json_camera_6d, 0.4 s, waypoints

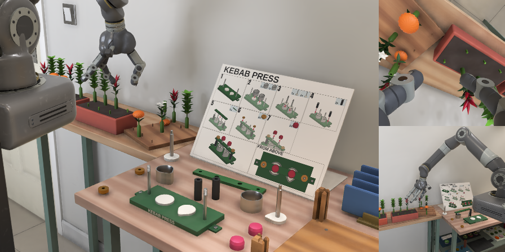R -218 -156 1538, 4 82 58, -98 -8 19, 51, tips 0 -38 176, 30 122 160, 0 36 178, -30 123 159. Camera 583, 1 -94 -34
{"arm": {"position": [-0.218, -0.156, 1.538], "rotation": [-0.201, 0.571, -0.796, -0.979, -0.082, 0.188], "gripper": 0.051, "thumb": [0.000, -0.038, 0.176], "index": [0.030, 0.122, 0.160], "middle": [0.000, 0.036, 0.178], "ring": [-0.030, 0.123, 0.159]}}

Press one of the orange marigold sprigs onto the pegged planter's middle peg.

{"arm": {"position": [-0.172, -0.080, 1.489], "rotation": [-0.346, 0.547, -0.762, -0.935, -0.130, 0.331], "gripper": 0.051, "thumb": [0.000, -0.039, 0.176], "index": [0.030, 0.126, 0.156], "middle": [0.000, 0.036, 0.178], "ring": [-0.030, 0.125, 0.158]}}
